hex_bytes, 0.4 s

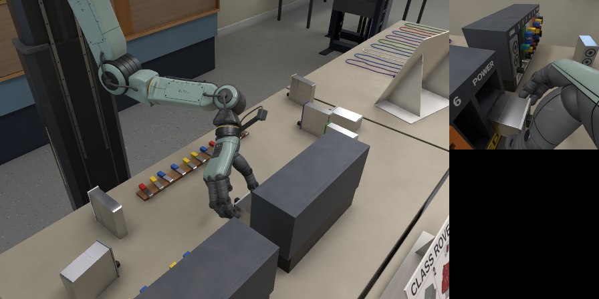R 45 648 640, 45 81 -38, -67 2 -74, 65, tips 20 13 149, 31 98 150, 8 98 150, -14 49 79. Base. Camera 754, 0 60 80, 100 0 0

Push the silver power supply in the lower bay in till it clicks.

5EB74F6AC7D584E8016E1800800800800800800800800800800800800800800800
